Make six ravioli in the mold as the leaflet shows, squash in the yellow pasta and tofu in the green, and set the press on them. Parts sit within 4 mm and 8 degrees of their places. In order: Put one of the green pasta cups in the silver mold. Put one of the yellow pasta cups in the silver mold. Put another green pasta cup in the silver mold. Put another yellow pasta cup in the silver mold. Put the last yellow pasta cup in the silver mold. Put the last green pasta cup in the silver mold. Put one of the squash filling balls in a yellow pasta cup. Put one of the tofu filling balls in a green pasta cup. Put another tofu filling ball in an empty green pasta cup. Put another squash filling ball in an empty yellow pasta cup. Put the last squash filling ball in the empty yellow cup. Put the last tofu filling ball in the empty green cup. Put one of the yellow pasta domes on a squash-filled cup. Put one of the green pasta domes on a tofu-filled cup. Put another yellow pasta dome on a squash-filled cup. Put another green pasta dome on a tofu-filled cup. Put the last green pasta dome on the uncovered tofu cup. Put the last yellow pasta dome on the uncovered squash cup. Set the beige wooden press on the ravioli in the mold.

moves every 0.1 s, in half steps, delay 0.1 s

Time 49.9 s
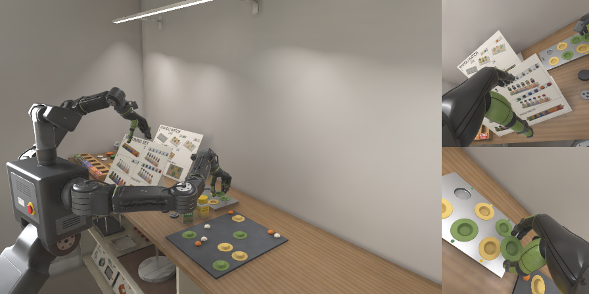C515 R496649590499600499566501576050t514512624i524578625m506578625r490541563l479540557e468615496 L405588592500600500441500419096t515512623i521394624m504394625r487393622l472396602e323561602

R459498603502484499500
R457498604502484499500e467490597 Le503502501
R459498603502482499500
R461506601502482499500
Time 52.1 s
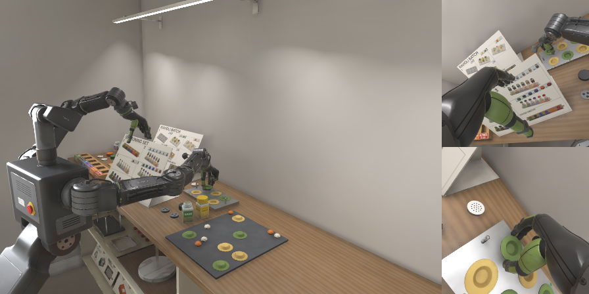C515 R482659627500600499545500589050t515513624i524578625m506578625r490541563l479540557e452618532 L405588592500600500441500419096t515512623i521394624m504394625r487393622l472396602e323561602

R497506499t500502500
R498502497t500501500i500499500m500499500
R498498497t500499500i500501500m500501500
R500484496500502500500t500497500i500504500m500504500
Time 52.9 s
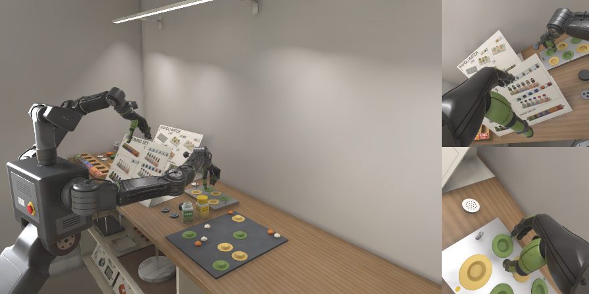C515 R487654620501600500549500587047t515515624i523577625m506577625r490540565l478539558e457616525 L405588592500600500441500419096t515512623i521394624m504394625r487393622l472396602e323561602

R554490410500510500500t500505500i500496500m500495500
R552500407498510501500i500496500m500495500
R549496406500510500500t500504500i500496500r500500501
R544498405500512500500t500501500i501500500m500499500l501500500
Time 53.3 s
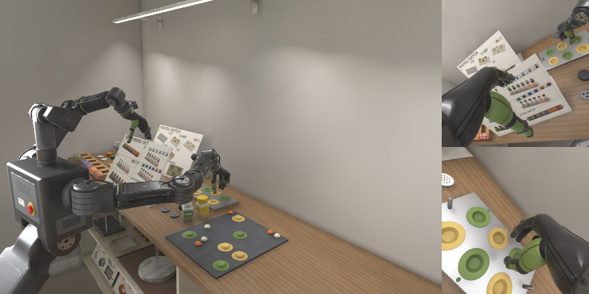C515 R500653601501600500556500583037t515520624i523573625m506571625r490540566l478539559e465617507 L406588592500600500441500419096t515512623i521394624m504394625r487393622l472396602e323561602

R537496402500512500500t500502500i500499500m500499500r500500499l501500499
R533496400498510501500t500502500i500499500r501500500l501500500e515498412
R530496400498510501500t500503500m500499500r500500499l500500499
R526498400500510500500t500501500i500501500r500500501l500500501
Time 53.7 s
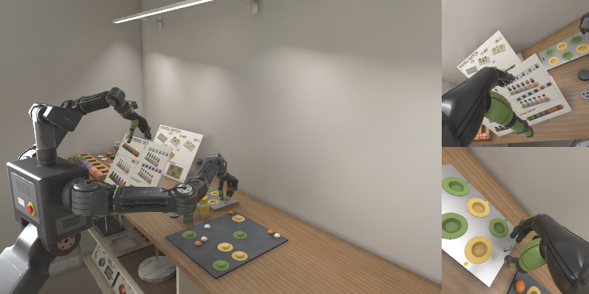C515 R509653577500600500564500577033t515523624i524571625m506570625r490540565l479539559e469617488 L405588592500600500441500419096t515512623i521394624m504394625r487393622l472396602e323561602

R522502405500510500500t500501500i500499500
R514508429500508500500
R506514458498506501500m500501500
R503510482
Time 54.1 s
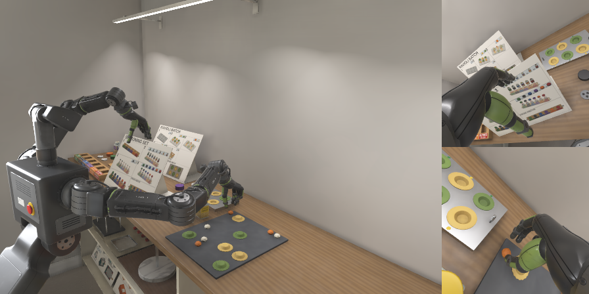C515 R512656564500600500567500574033t515523624i524571625m506570625r490540566l479539560e469618474 L405588592500600500441500419096t515512623i521394624m504394625r487393622l472396602e323561602

hold
R497498499
hold
R496500498
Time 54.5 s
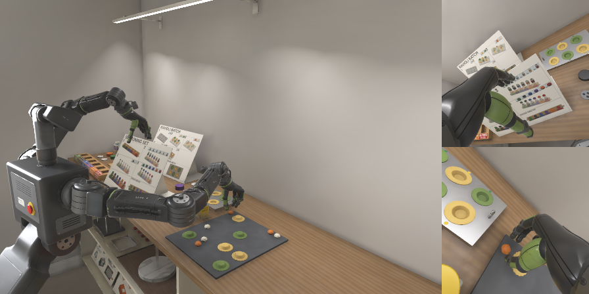C515 R512656563500600499568501574033t515523624i523570625m506571625r490540566l479539560e469619474 L405589592500600500441500419096t515512623i521394624m504394625r487393622l472396602e323561602

R497514499502502499500
R498528501
R498528501
R497520499t500506500i500495500m500494500
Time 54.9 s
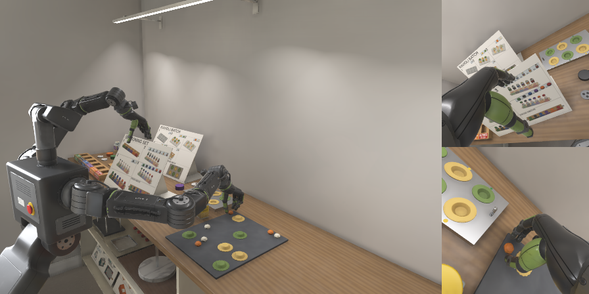C515 R512661563500600500568500573033t515523624i523570625m506571625r490540566l479539560e468620473 L405588592500600500441500419096t515512623i521394624m504394625r487393622l472396602e323561602

R497510499t500512500i500489500m500488500
R497504499t500512500i500489500m500488500
Rt500502499i500499500m500499499
Rt500502498m500502499r500500498l500500498
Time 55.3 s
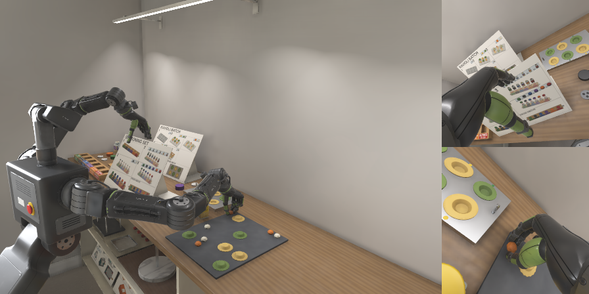C515 R512663563500600500568500573018t515530625i524563626m506562626r490540566l479539560e468621473 L405588592500600500441500419096t515512623i521394624m504394625r487393622l472396602e323561602

Rr500500497
R497498499t500504500i500498500m500498500
R497488499l501501498
R497472499t500503500r500501499
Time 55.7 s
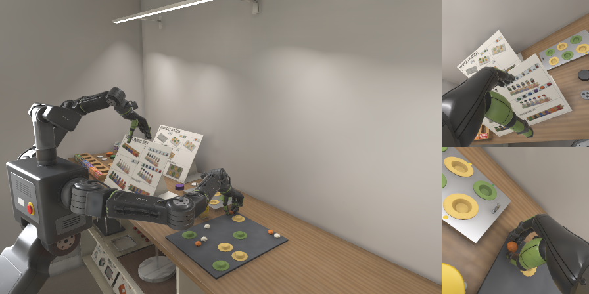C515 R512663563500600500568500573019t515530625i524564626m506564625r490540564l479539558e468621473 L406589592500600500441500419096t515512623i521394624m504394625r487393622l472396602e323561602

R495448503
R491432513i499498499
R483436540e504476540
R472452568e505478563
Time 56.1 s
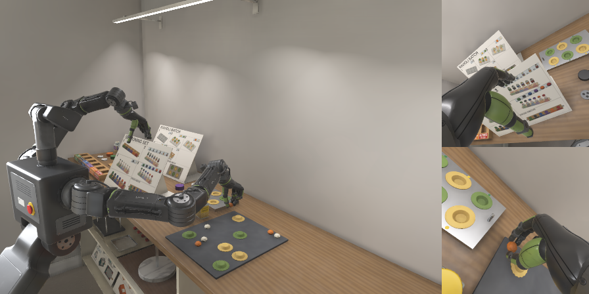C515 R510650569500600500568500573018t515530625i523564625m506563625r490541563l479540557e469617477 L405588592500600500441500419096t515512623i521394624m504394625r487393622l472396602e323561602

R466474588e500488578
R465492594e496496583
R464496595e490494587
R462496593
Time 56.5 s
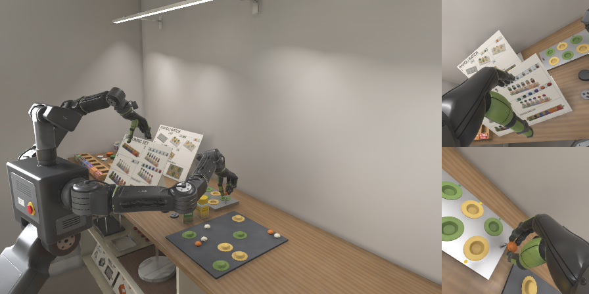C515 R503648589500600500568500573018t515530625i523564625m506563625r490541563l479540557e468615495 L406589592500600500441500419096t515512623i521394624m504394625r487393622l472396602e323561602

R464496595
R462500593
R465516587
R469530574
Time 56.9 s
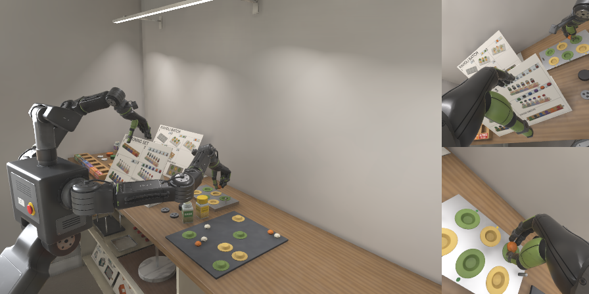C515 R496649607501600500568500573018t515530625i523564625m506563625r490541563l479540557e463614514 L405588592500600500441500419096t515512623i521394624m504394625r487393622l472396602e323561602

R482540545
R492536517
R497520502
R497504499
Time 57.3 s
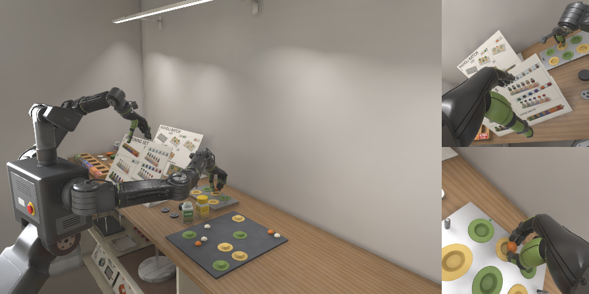C515 R494657613501600500568500573018t515530625i523564625m506563625r490541563l479540557e460618520 L406589592500600500441500419096t515512623i521394624m504394625r487393622l472396602e323561602

hold
hold
hold
hold
R496506498501502502500
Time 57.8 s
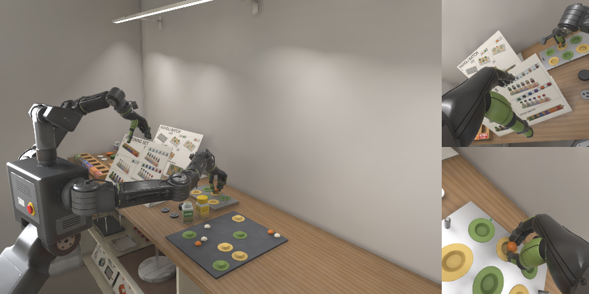C515 R494657613501600500568499573018t515530625i523564625m506563625r490541563l479540557e460618520 L405588592500600500441500419096t515512623i521394624m504394625r487393622l472396602e323561602

R494512499
R496512500
R496506500t500502500i500499500
R497502499t500501500m500499500
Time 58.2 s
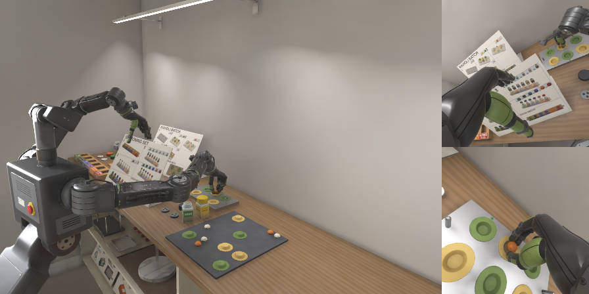C515 R494659613500600500569500572018t515530625i523564625m506563625r490541563l479540557e460619520 L405588592500600500441500419096t515512623i521394624m504394625r487393622l472396602e323561602

Rt500499500i500501500m500501500
Rt500497500i500503500m500503500
R497498499t500496500i500503500m500504500
R496480498
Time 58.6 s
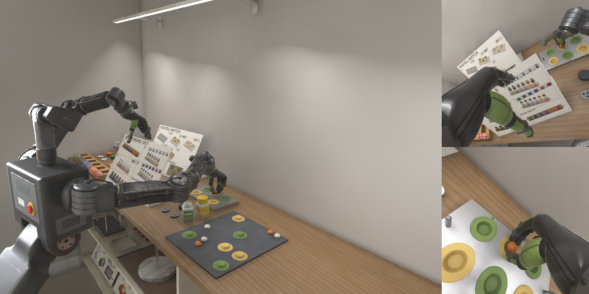C515 R494659613500600500569500572023t515528625i523566625m506566625r490541563l479540557e460619520 L405588592500600500441500419096t515512623i521394624m504394625r487393622l472396602e323561602

R496458493t500494500i500504500m500505500e502474499 Le501502502
R495430474r500500502l500500502
R495414451
R492414429
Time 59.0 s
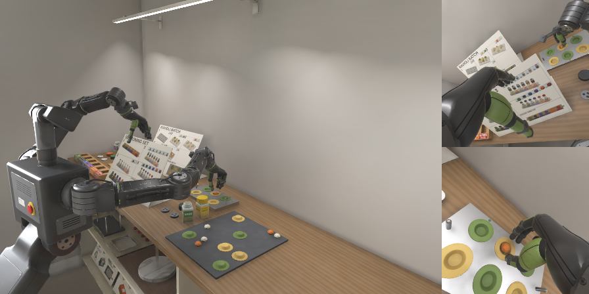C515 R493647608500600501569499572032t515523625i524570625m506570626r490541564l479540558e463613514 L405589592500600500441500419096t515512623i521394624m504394625r487393622l472396602e323562602

R492424414r500499501l500499501
R490442404r500499501
R491456397
R489474391e515494402
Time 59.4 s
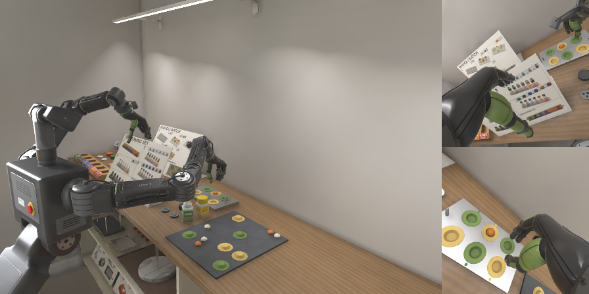C515 R492635591500600501569499572033t515523624i524570625m506571626r490540565l479539559e468610496 L405588592500600500441500419096t515512623i521394624m504394625r487393622l472396602e323562602

R488488389
R488496386
R490500388
R490508388
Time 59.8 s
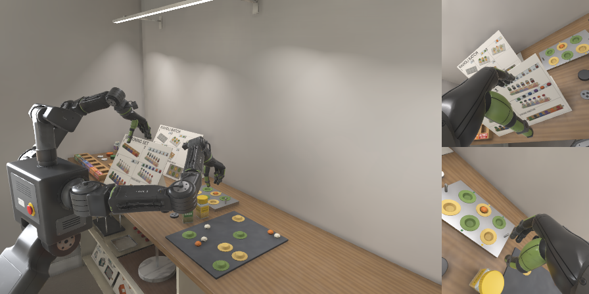C515 R491633567500600501569499572033t515522624i524570625m506571626r490540566l479539559e468611472 L405588592500600500441500419096t515512623i521394624m504394625r487393622l472396602e323562602

R487520392
R489536398
R490550404497498499500
R491564413
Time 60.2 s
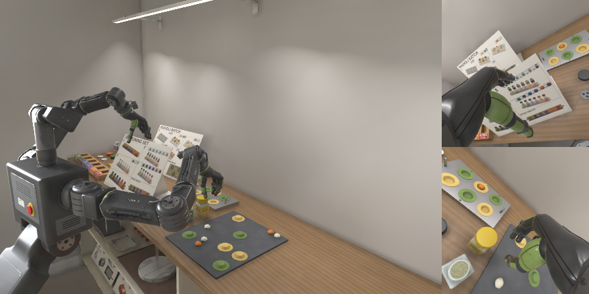C515 R489640544500600501569500572033t515522624i524570625m506571626r490540566l479539559e462614450 L405588592500600500441500419096t515512623i521394624m504394625r487393622l472396602e323562602

R493572426
R495566451
R496550476
R496528493
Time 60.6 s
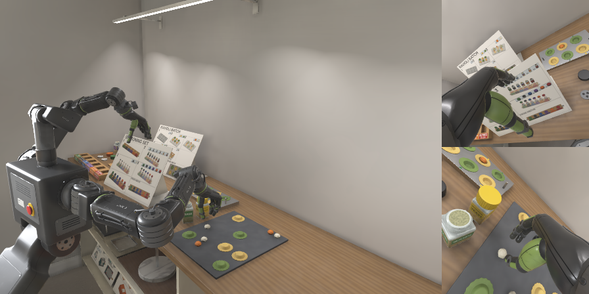C515 R488654530499600500568500573033t515522624i524570625m506571626r490540566l479539559e455615437 L405588592500600500441500419096t515512623i521394624m504394625r487393622l472396602e323562602

hold
hold
hold
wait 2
R499496503
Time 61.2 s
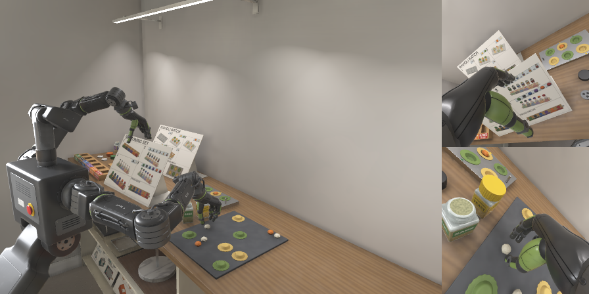C515 R488657530499600500568500573033t515522624i524570625m506571626r490540566l479539559e454615437 L405588592500600500441500419096t515512623i521394624m504394625r487393622l472396602e323562602

hold
hold
R497498499
hold
R497500499
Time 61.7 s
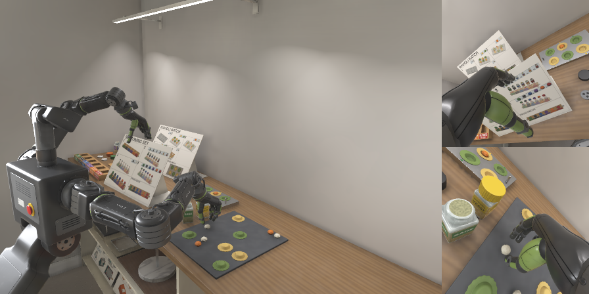C515 R488657530499600500568500573033t515522624i524570625m506571626r490540566l479539559e455615437 L405588592500600500441500419096t515512623i521394624m504394625r487393622l472396602e323562602

R497514499
R497528499
R497528499502500499500
R497520499t500507500i500494500m500494500
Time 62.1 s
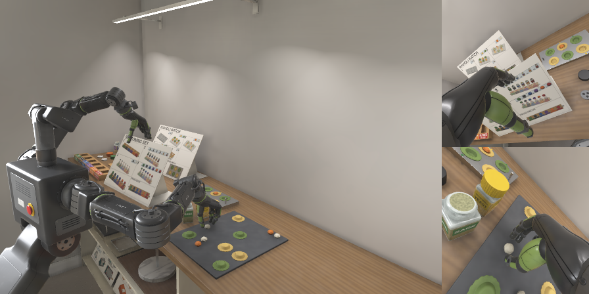C515 R488662530499600501568500573033t515522624i524570625m506571626r490540566l479539559e454615436 L405588592500600500441500419096t515512623i521394624m504394625r487393622l472396602e323562602

R497510499t500513500i500488500m500488500
R496504500t500512500i500488500m500487500
Rt500504499i500498499m500498499
Rr500500499l500500499
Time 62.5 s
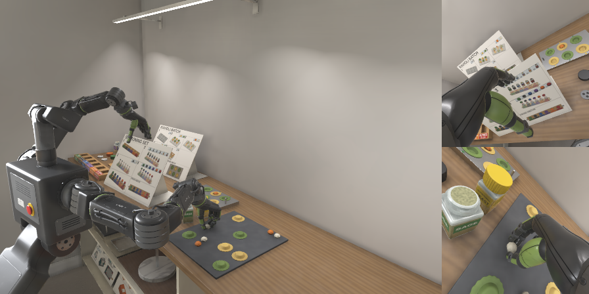C515 R488663530500600501569499573017t514530625i524562626m506562626r490540566l479539559e454615436 L405588592500600500441500419096t515512623i521394624m504394625r487393622l472396602e323562602

Rr500501498l500501498
R497498499t501503499i500498499m500499499
R497488499i500498500r500501498
R499472503500498500500
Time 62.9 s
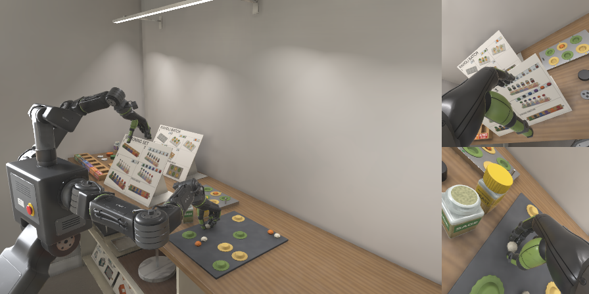C515 R488662530499600501568500573018t515530624i524563625m506563625r490541563l478540557e454615436 L406588592500600500441500419096t515512623i521394624m504394625r487393622l472396602e323562602

R505448511500496500500
R512434523500494500500
R530446547500494500500
R545466573500494500500e544504576
